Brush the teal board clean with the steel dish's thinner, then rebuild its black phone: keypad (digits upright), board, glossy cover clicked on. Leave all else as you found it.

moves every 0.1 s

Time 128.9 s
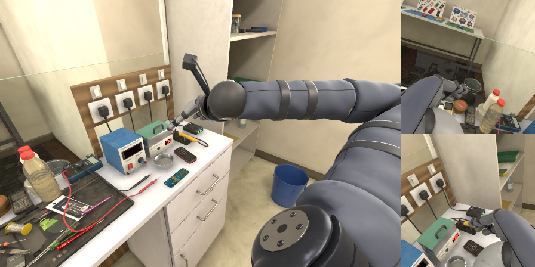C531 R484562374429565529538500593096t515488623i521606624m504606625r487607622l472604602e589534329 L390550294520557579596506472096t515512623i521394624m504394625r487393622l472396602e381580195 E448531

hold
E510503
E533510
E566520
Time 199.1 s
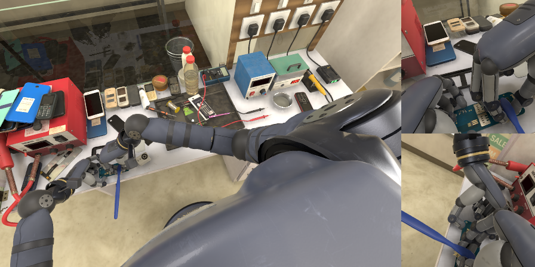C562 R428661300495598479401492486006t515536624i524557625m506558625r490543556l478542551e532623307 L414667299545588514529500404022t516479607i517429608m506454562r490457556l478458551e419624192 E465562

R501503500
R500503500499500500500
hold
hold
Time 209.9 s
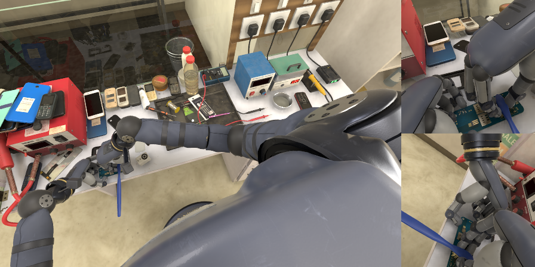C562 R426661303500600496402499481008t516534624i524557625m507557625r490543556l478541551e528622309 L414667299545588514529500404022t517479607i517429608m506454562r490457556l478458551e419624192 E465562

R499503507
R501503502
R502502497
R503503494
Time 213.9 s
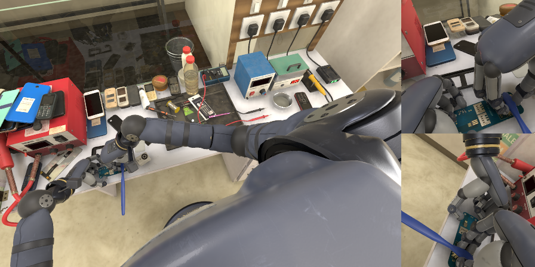C562 R429661304500600496402499481008t516534624i524557625m507557625r490543556l478541551e531622309 L414667299545588514529500404022t517479607i517429608m506454562r490457556l478458551e419624192 E465562

R498502507
R499502502
R500502497
R502502493
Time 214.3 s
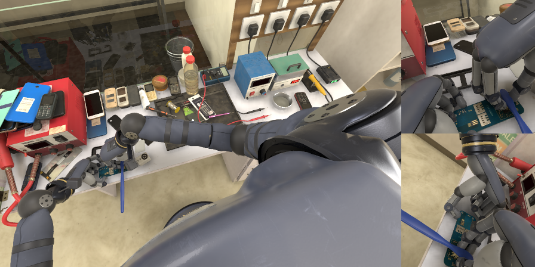C562 R428661305500600496402499481008t515534624i524557625m507557625r490543556l478541551e530622309 L414667299545588514530500404022t517479607i517429608m506454562r490457556l478458551e419624192 E465562

R503502493
R503502499
R501503504
R500502505
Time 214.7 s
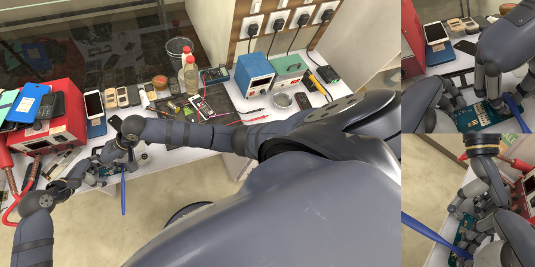C562 R429661304500600496402499481008t516534624i524557625m507557625r490543556l478541551e531622309 L414667299545588514530500404022t517479607i517429607m506454562r490457556l478458551e419624192 E465562

hold
hold
hold
R500501502
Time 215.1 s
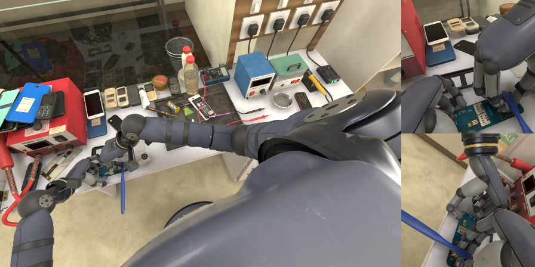C562 R429661304500600496402499481008t516534624i524557625m507557625r490543556l478541551e531622309 L414667299545588514530500404022t517479607i517429608m506454562r490457556l478458551e419624192 E465562

R499498503
R501492507
R503486512500499500500
R509485524501498501500
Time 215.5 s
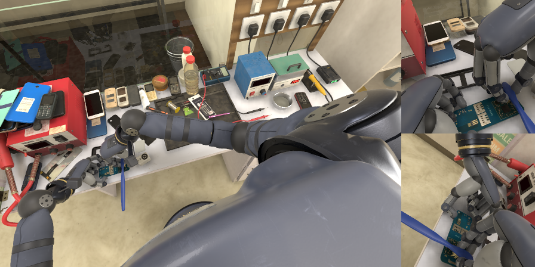C562 R430658307500600496402499480008t516534624i524557625m507557625r490543556l478541551e531621311 L414667299545588514530500404022t517479607i517429608m506454562r490457556l478458551e419624192 E465562

R515488537501498501500
R518491545501498501500
R519494547501497501500
R520498548501497501500
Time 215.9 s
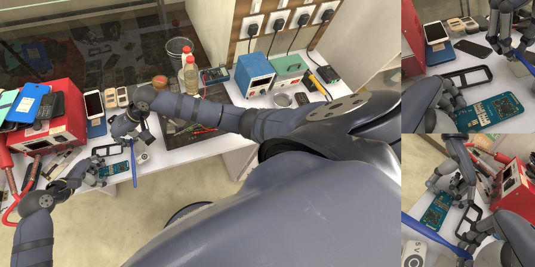C562 R437653325498600498403498477008t516534624i524557625m507557625r490543556l478541551e538616320 L414667299545588514529500404022t517479607i517429608m506454562r490457556l478458551e419624192 E465562

R520501549501498501500
R519504549502498501500
R518506546502497501500
R515506537
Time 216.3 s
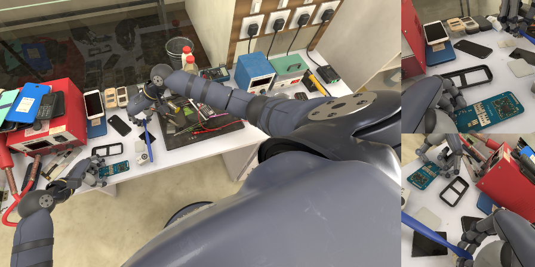C562 R445655347496600500404497473008t516534624i524557625m507557625r490543556l478541551e543611327 L414667299545588514529500404022t517479607i517429608m506454562r490457556l478458551e419624192 E465562

R511506526501499500500
R505503514
R501501504
hold
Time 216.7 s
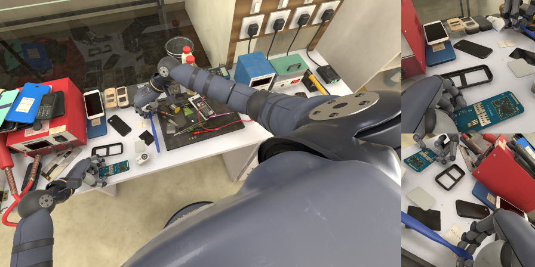C562 R448656354496600501404497472008t516534624i524557625m507557625r490543556l478541551e543609328 L414667299545588514529500404022t517479607i517429608m506454562r490457556l478458551e419624192 E465562

hold
hold
R495498490
R490496479
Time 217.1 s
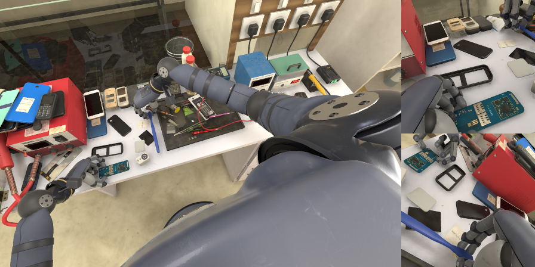C562 R448656352496600501404497472008t516534624i524557625m507557625r490543556l478541551e543610328 L414667299545588514529500404022t517479607i517429608m506454562r490457556l478458551e419624192 E465562

R484494468499501499500
R480493460499502498500
R478495456499502498500
R478497456499502498500
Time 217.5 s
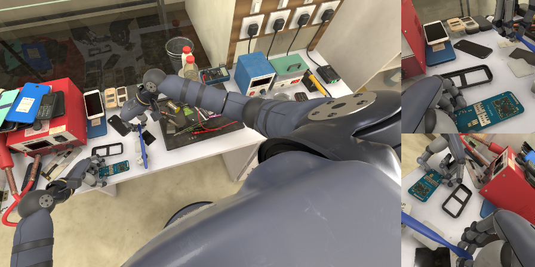C562 R440654336499600500403499474008t516534624i524557625m507557625r490543556l478541551e539613324 L414667299545588514529500404022t517479607i517429608m506454562r490457556l478458551e419624192 E465562

R478500455499502498500
R478502455499502499500
R478505456499502499500
R478507458499502499500
